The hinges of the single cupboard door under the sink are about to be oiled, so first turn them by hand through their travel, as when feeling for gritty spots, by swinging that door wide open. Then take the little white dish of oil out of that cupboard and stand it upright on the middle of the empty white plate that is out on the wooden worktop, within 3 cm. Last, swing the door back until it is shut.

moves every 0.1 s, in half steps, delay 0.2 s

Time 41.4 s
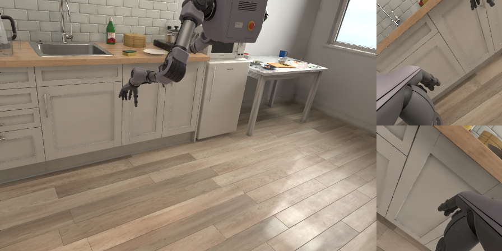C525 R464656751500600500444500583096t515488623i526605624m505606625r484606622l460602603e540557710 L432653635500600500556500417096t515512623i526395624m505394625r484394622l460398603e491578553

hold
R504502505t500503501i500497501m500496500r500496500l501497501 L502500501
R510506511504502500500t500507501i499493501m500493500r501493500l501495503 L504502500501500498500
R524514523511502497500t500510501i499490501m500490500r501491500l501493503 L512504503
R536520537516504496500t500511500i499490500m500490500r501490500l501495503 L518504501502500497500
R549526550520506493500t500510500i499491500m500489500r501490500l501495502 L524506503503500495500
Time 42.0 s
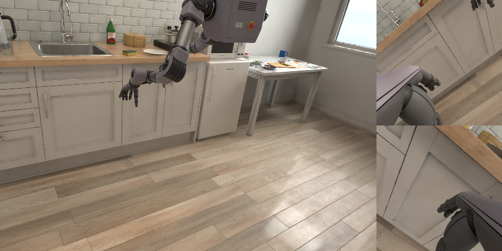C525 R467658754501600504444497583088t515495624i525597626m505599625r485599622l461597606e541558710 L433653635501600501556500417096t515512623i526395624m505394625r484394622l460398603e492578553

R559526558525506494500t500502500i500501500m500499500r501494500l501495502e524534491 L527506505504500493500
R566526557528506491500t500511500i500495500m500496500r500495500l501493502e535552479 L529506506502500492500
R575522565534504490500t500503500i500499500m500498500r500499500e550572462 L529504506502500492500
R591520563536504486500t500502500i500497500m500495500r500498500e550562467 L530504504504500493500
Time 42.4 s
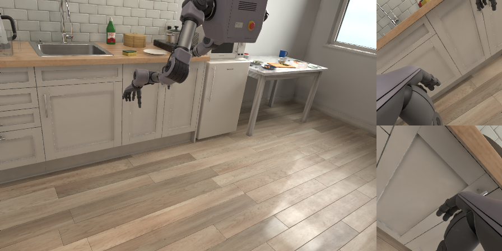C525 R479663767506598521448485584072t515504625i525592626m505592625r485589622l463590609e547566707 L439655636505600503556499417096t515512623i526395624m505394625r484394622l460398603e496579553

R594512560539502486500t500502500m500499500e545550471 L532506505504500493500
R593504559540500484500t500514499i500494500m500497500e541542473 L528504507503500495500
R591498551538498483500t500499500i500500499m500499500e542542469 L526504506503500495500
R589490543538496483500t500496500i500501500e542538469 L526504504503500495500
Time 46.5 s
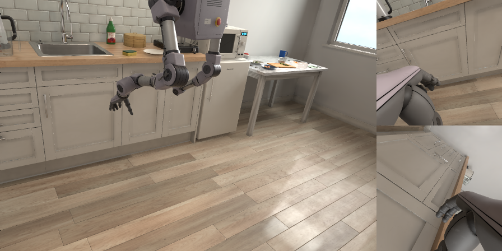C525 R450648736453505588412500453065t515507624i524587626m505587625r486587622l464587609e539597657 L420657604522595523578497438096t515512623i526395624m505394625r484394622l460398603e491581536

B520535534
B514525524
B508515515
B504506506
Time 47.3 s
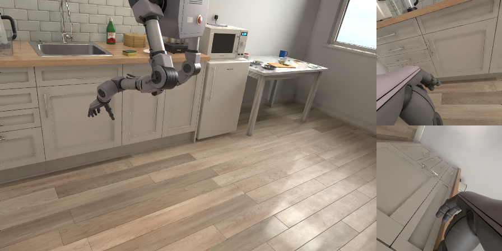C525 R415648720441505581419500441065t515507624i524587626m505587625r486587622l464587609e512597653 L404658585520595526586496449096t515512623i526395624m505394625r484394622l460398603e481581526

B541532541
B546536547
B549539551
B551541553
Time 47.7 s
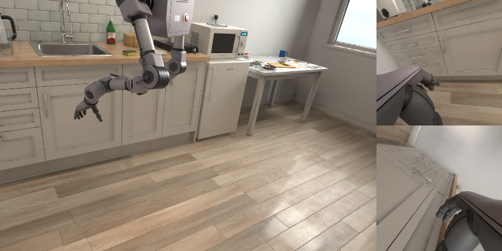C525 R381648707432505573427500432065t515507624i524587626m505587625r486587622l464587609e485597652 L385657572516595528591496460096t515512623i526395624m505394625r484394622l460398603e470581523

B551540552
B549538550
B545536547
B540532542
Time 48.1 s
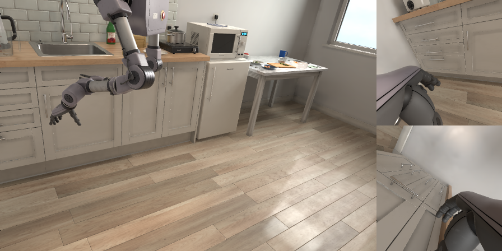C525 R338648684422505562438500422065t515507624i524587626m505587625r486587622l464587609e451597647 L364657551511595530597497474096t515512623i526395624m505394625r484394622l460398603e456581516

B534526535
B526519526
B517513518
B507506508
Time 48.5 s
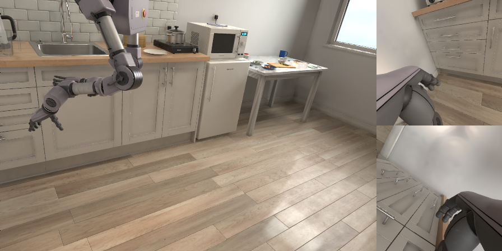C525 R311648664415505553447500415065t515507624i524587626m505587625r486587622l464587609e428597640 L352657535508595531599496485096t515512623i526395624m505394625r484394622l460398603e447581511

hold
hold
R501500503
hold
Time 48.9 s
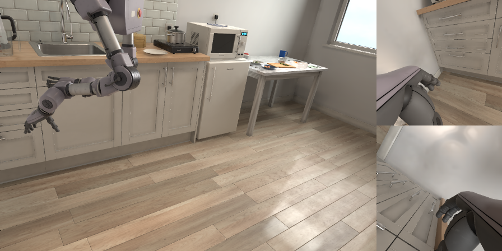C525 R309648662415505552448500414065t515507624i524587626m505587625r486587622l464587609e425597639 L351657533508595531599496487096t515512623i526395624m505394625r484394622l460398603e446581510

hold
hold
hold
R500504500 L500504500
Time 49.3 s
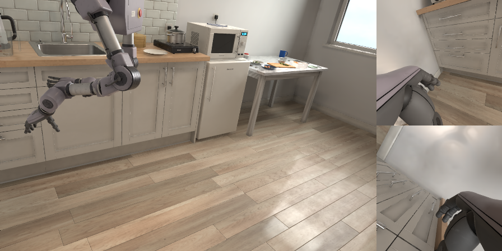C525 R309648662414505552448500414065t515507624i524587626m505587625r486587622l464587609e425597639 L351657533508595531599496487096t515512623i526395624m505394625r484394622l460398603e446581510

R500514500e500514500 L500514500e500514500
R500526500e502528501 L500526500e500528500
R500536500e503538499 L500536500e501538498
R500544500e497542501 L500544500e499542502
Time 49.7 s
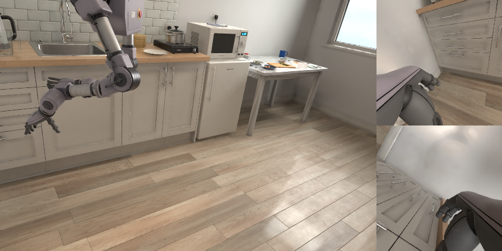C525 R309651662414505552448500414065t515507624i524587626m505587625r486587622l464587609e425600639 L351661533508595531599496487096t515512623i526395624m505394625r484394622l460398603e446584510

R500554500e492542502 L500554500e497546505
R500548500e495540501 L500548500e498542503
R500542500e497540501 L500544500e500542500
R500538500e503540499 L500536500e501540498
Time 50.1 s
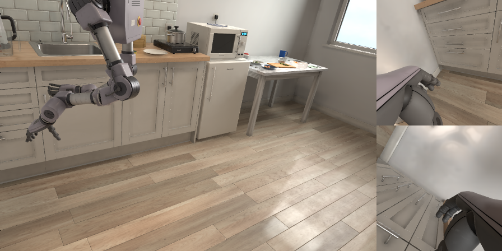C525 R309661662414505552448500414065t515507624i524587626m505587625r486587622l464587609e424609639 L351671533508595531599496487096t515512623i526395624m505394625r484394622l460398603e446593511

R500538500e503542499 L500538500e501540498
R500540500e500542500 L500540500e500542500
R500542500e500542500 L500542500e500542500
R500544500e498542499 L500542500e500542500
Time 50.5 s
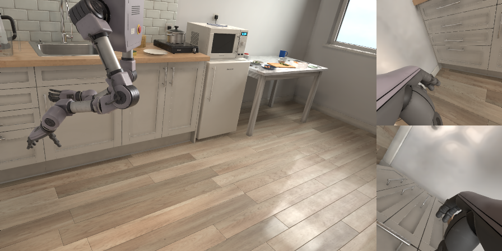C525 R309670662414505552448500414065t515507624i524587626m505587625r486587622l464587609e424618639 L351680533508595531599496487096t515512623i526395624m505394625r484394622l460398603e446602511

R500542500e500540500 L500542500e500540500
R500538500e501540498 L500538500e500540500
R500540500e500540500 L500540500e500540500
R500538500e500540500 L500540500e500538500
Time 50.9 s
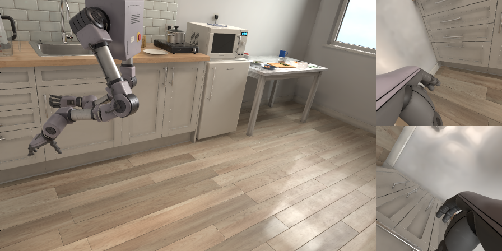C525 R309679662414505552448500414065t515507624i524587626m505587625r486587622l464587609e424627639 L351689533508595531599496487096t515512623i526395624m505394625r484394622l460398603e446611511

R500538500e500540500 L500540500e500540500
R500538500e503540499 L500536500e501540498
R500540500e500542500 L500538500e501540498
R500540500e503542499 L500540500e501542498
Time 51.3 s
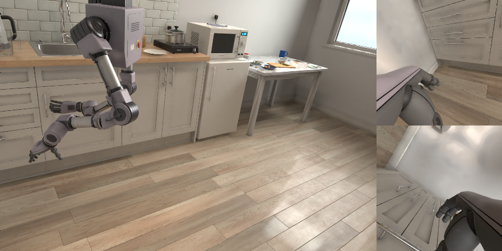C525 R309688662414505552448500414065t515507624i524587626m505587625r486587622l464587609e424636639 L351697533508595531599496487096t515512623i526395624m505394625r484394622l460398603e446620511

R500530500e507540500 L500530500e504538498
R500518500e507528500 L500518500e504526498
hold
L500502500
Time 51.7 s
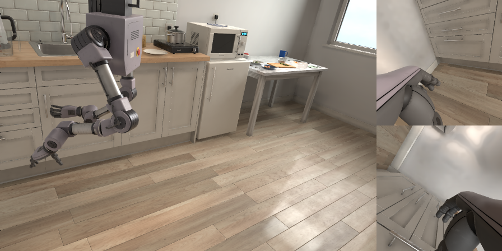C525 R309694662414505552448500414065t515507624i524587626m505587625r486587622l464587609e425644639 L351704533508595531599496487096t515512623i526395624m505394625r484394622l460398603e446628510

hold
hold
hold
R494502503t500503500i500499500m500498500r500498500l501497500
R483502509t500506500i500495500m500494500r500495500l501494500
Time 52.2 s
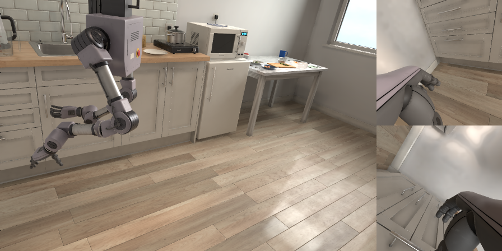C525 R309694662414505552448500414065t515507624i524587626m505587625r486587622l464587609e425644639 L351704533508595531599496487096t515512623i526395624m505394625r484394622l460398603e446628510

R467504520499502497500t500509500i499492500m500491500r501492500l501495500
R453504528498504496500t500505500i499490500m500495500r500495500l501495500
R441502537498504496500t500504500i500496500m500495500r500495500l501495500
R433502542498504496500t500503500i500496500m500496500r500495500
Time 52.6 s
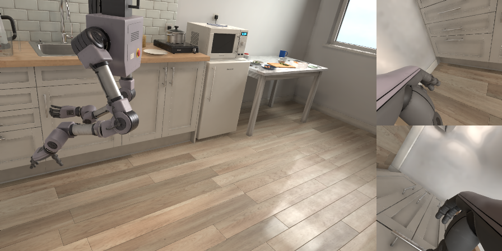C525 R304695665415506552448500415051t515514624i524581626m505580625r486581622l465581609e419644641 L351704533508595531599496487096t515512623i526395624m505394625r484394622l460398603e446628510

R436502541498502496500t500499500i500499500m500499500
R444504536498502496500t500507499i500494499m500498499
R455504529t500501500i500499500m500499500
R463504523t500503500i500498500
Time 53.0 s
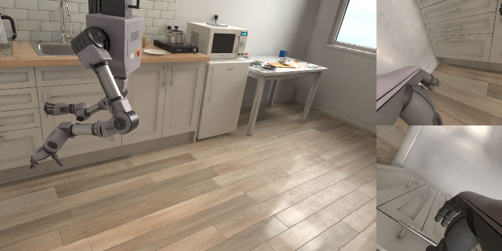C525 R290696674416509554446500416045t515516624i523576626m505576625r487576622l466577609e404643648 L351704533508595531599497487096t515512623i526395624m505394625r484394622l460398603e446628510

R471504518t500499500i500502500
R477504515
R487502511
R492502505
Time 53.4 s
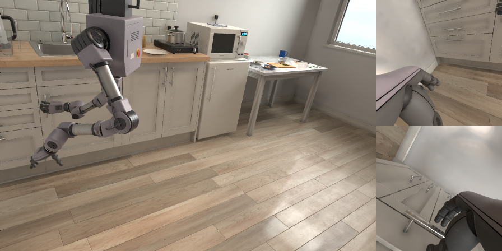C525 R283696679417509555445500416041t515519624i523574625m505575625r487576622l466577609e395641651 L351704533508595531599496487096t515512623i526395624m505394625r484394622l460398603e446628510

R499502502
R500500500
hold
hold
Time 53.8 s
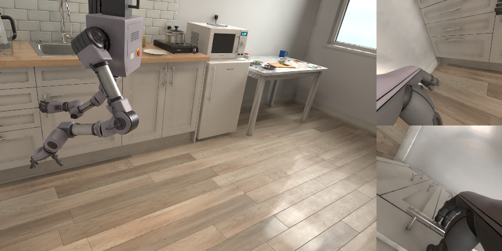C525 R281697680417510555445500416042t515518624i523575625m505575625r487576622l466577609e394641651 L351704533508595531599496487096t515512623i526395624m505394625r484394622l460398603e446628510

Rt500503500i500497500m500496500r500496500l501496500
Rt500504500i500496500m500495500r500495500l501495500
Ri500496500m500495500r500495500l501495500
Rt500504500i500496500m500495500r500495500l501495500
Ri500496500m500495500r500495500l501495500
Rt500503500i500496500m500495500r500495500l501495500
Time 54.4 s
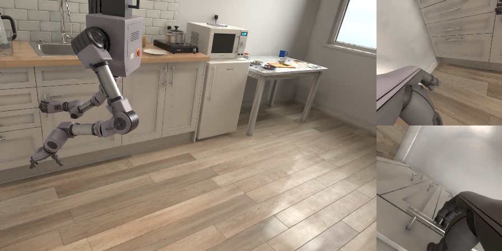C525 R281697680417510555445500416034t515522624i523571625m505570625r487570622l467571609e394641651 L351704533508595531599496487096t515512623i526395624m505394625r484394622l460398603e446628510

Rt500503500i500496500m500495500r500495500l501495500
Rt500503500i500496500m500495500r500495500l501495500
Rt500503500i500496500m500495500r500495500l501495500
Rt500504500i500496500m500495500r500495500l501495500
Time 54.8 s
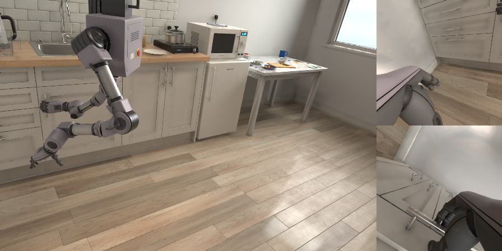C525 R281697680417510555445500416024t515525624i522566625m505563625r488564622l468565609e394641651 L351704533508595531599496487096t515512623i526395624m505394625r484394622l460398603e446628510

Rt500504500i500495500m500495500r500494500l501495500
Rt500504500i500495500m500494500r500494500l500501500
Rt500504500i500495500m500494500r501494500l500501500
Rt500504500i500495500m500494500r500495500
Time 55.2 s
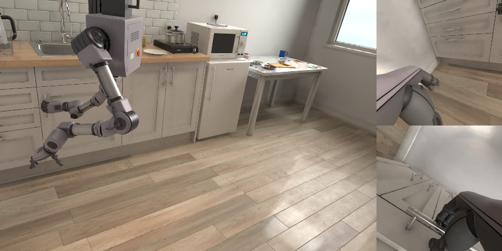C525 R281697680417510555445500416014t515530624i522561625m505557626r488557622l469560610e394641651 L351704533508595531599496487096t515512623i526395624m505394625r484394622l460398603e446628510

Rt500504500i500495500
Rt500504500i500495500
Rt500504501i500499500
Rt500504500
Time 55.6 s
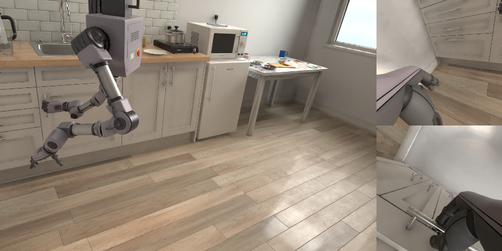C525 R281697680417510555445500416002t515535624i521555626m505550626r489552622l469561610e393641651 L351704533508595531599496487096t515512623i526395624m505394625r484394622l460398603e446628510

Rt500505500 L502500501
Rt500502499i500497499m500499499r500499499l500499500 L503500502
R504500498500496500500t500508497i499493498m500497499r500498499 L508502507503500499500
R506500494502494501500t502517492i499488495m500494497r500497499l500498500 L512502512504498498500
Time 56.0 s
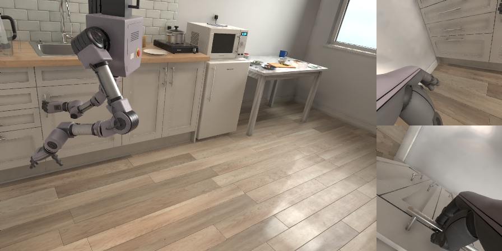C525 R281697680417510555445500416000t515540624i521555626m505550626r489552622l469561610e393641651 L351704533508595531599496487096t515512623i526395624m505394625r484394622l460398603e446628510

R514500488502490501500t503526487i499484493m500492496r500496498l500497499 L516502516505498496500
R523500476500484500500t503526487i499484493r500496498 L521502519508498495500
R537500461500476500500m500493496 L522500518506500497500
R555502442500470500500l500499500 L521500515505500496500
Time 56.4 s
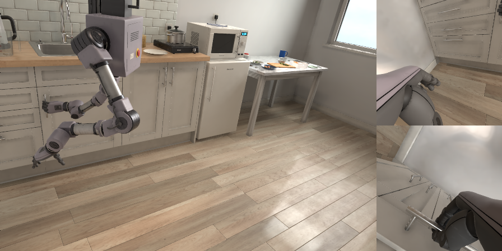C525 R282696678414509550450500413000t516543623i521552625m505548625r489550621l469559609e396641652 L353704536509594534599495488096t515512623i526395624m505394625r484394622l460398603e448627512

R577502425499468502500 L519500511504498498500
R593502413497464501500i499484493 L516498509504498498500
R600502413498462499500 L514498511503500499500
R598500423500462500500i499484492 L511498513504500500500
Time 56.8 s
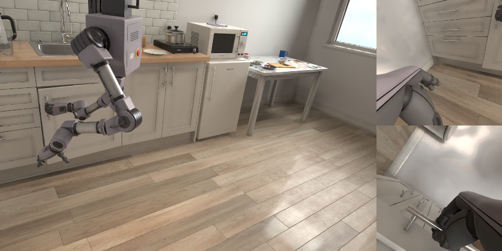C525 R293696665405509531469501405000t515544623i521553625m505547624r489549621l469559609e410644652 L357704540510592538599494488096t515512623i526395624m505394625r484394622l460398603e451627515

R598500432499464502500r500498499 L507498516504500500500
R599502435499464502500 L508496514503500499500
R603502440500464500500i499484493 L511498513504500498500
R607500445500464500500r500499500 L511498513
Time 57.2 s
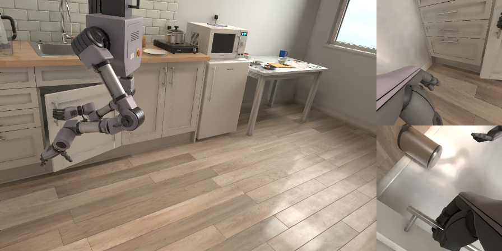C525 R314697648401510505495500400000t515544622i521552625m505547624r489549621l469559609e426644651 L359704543511591540599493488096t515512623i526395624m505394625r484394622l460398603e452626518

R611500449499464502500l500499500 L509498512504500500500
R612500455499466502500 L511498513504500500500
R614500460500466500500 L509498512504500498500
R615502466500466500500r500498499l500499500 L509496512504498498500
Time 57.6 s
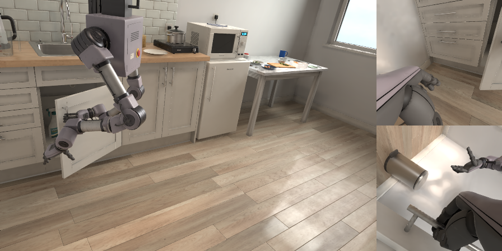C525 R336697635402509480520500402000t515545622i521553625m505548624r489548621l469559609e440641652 L361703546511590543599493488096t515512623i526395624m505394625r484394622l460398603e454625519

R612502471500468500500 L509496512
R614500476500468500500l500498500 L510496515503500499500
R620500482500468500500 L511498513505500499500
R619500487499470502500r500500501 L512498512
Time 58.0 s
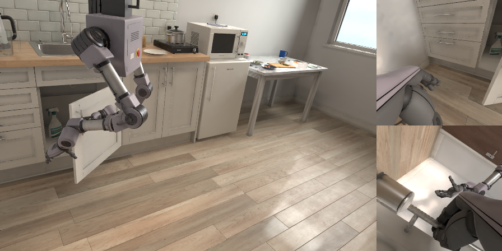C525 R361697627410510458543501409000t515545622i521552625m505548624r489547620l470558609e452637655 L363702548512589545599492489096t515512623i526395624m505394625r484394622l460398603e455625522

R619502491499470502500l500498499 L512498512504500498500
R618502497500470500500r500499500 L510496515504500498500
R616500503498470499500t504523488r500498499l500499500 L508496514504500498500
R616500508498470499500r500498499 L509496512504498498500
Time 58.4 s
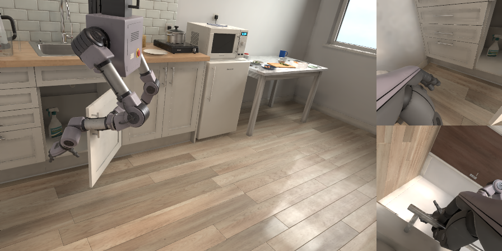C525 R387697623421509439561501421000t515545622i521552625m505548624r489547621l470557609e462631659 L366702551513587548599491488096t515512623i526395624m505394625r484394622l460398603e457624524

R615500514500472500500 L509496512505498499500
R614500519500474500500 L511496513
R616500524500474500500l500498500 L511496513503500499500
R614500530500474500500 L511498513504500498500
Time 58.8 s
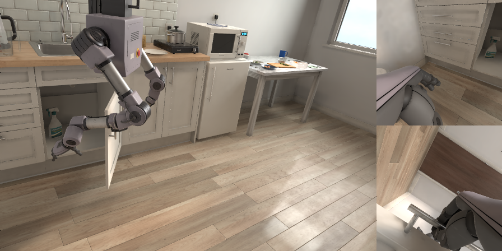C525 R413697624436510424577501436000t515546622i521552625m505548624r489546620l470557609e469625664 L368701554514585550599490489096t515512623i526395624m505394625r484394622l460398603e458623526

R611500535500474500500 L509498512504500498500
R607500540500474500500l500498499 L509496512504498498500
R607500547500474500500 L509496512505498499500
R607500551500474500500 L511496513505500499500
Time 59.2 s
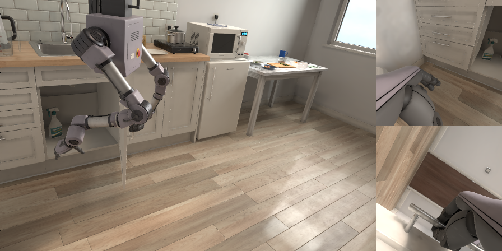C525 R438697631451510413587501451000t515546622i521552625m505548625r489545620l470556609e473619671 L370700557515584552599489489096t515512623i526395624m505394625r484394622l460398603e460622529

R601502553500474500500l500499500 L512496512504500498500
R592502557501476498500 L509496512
R583502556501478498500 L507496511503498499500
R568500547500480500500 L508496510504500498500
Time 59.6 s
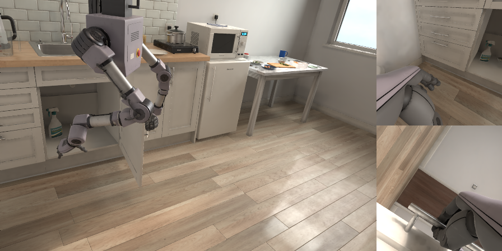C525 R462697641468509406595501468000t515546622i521552625m505548625r489545620l470555609e473616678 L372699560516582555599488489096t515512623i526395624m505394625r484394622l460398603e461621531

R547500535500486500500 L506498506
R527500521500492500500m500494496r500502500 L501498503
R513500513500494500500m500493496r500499500
Rr500499500 L500500500
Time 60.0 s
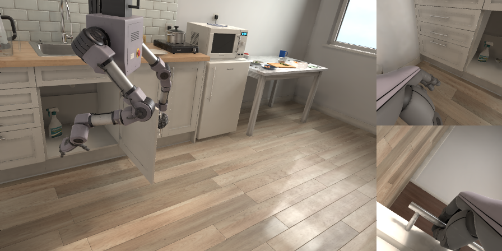C525 R476697651480509402598500480000t515546622i521553625m505548625r489545620l470555609e472615682 L374698562517581557599487489096t515512623i526395624m505394625r484394622l460398603e462620532

Rm500494496r500501500l500499500
Rm500492496r500499500
Rr500499500
Rt503519491i499487494m500495497r500502500l500501500
Rt501502498i500499498m500506500r499508501l498508501
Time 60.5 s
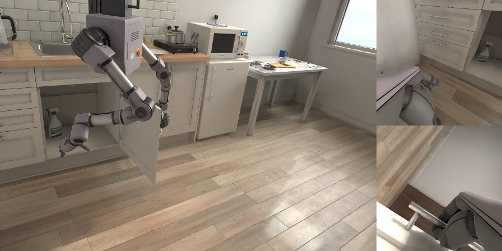C525 R477697651482510402598500482000t515546622i521553625m505548625r489545620l470554609e472615682 L374698561517581557599487489096t515512623i526395624m505394625r484394622l460398603e462620532

Rt500481502i502517501m500515501r498519502l498512501
Rt499475503i502518501m500518502r498520502l497514500
Rt499479502i501515501m500512500r499513500
Rt500488501m500510500r499509500l499506499
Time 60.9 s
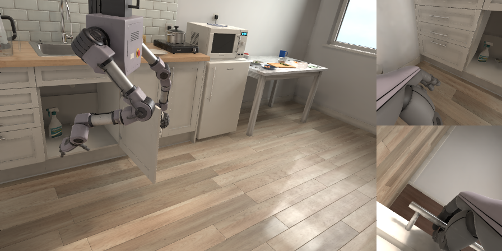C525 R477697651482510402598500482016t515533623i522566626m505562626r488562622l468566610e472615682 L374698562517581557599487489096t515512623i526395624m505394625r484394622l460398603e462620532

Rr499506500
Rt501499500i500500499
hold
Rt500501500
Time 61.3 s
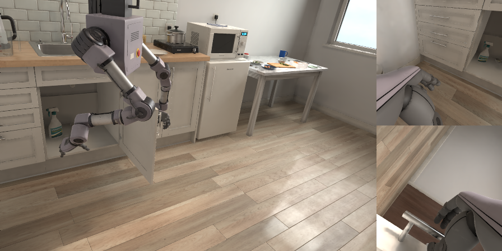C525 R477697651482510402598500482035t515521624i523571625m505571626r487571622l467572609e472615682 L374698562517581557599487489096t515512623i526395624m505394625r484394622l460398603e462620532

R503500502
R506500506 L499500502502500501500
R511500516
R519498527503500499500 L501498503
R525496540 L500500500
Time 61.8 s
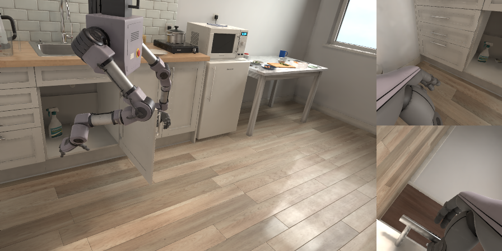C525 R478697652482510402598500482035t515522624i523571625m505572626r487572622l467572609e471615683 L374698562516580557599488489096t515512623i526395624m505394625r484394622l460398603e462620532

R532494556504498500500 L500502496498496499500
R525496556506496501500 L498504480493488496500
R508500549508496502500 L494508459488478493500
R496502539508494502500 L490508446486468492500
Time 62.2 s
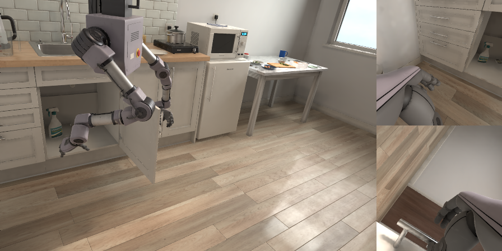C525 R484696662483512402598501482034t515522624i523571625m505572626r487572622l467572609e469613687 L374699561515581557599487492096t515512623i526395624m505394625r484394622l460398603e462620532

R490502533506492501500 L492508439484464491500
R489500531507492500500 L494504443485462494500
R489500531507492500500 L495502449489462496500
R489498531507490500500 L498500452492462498500
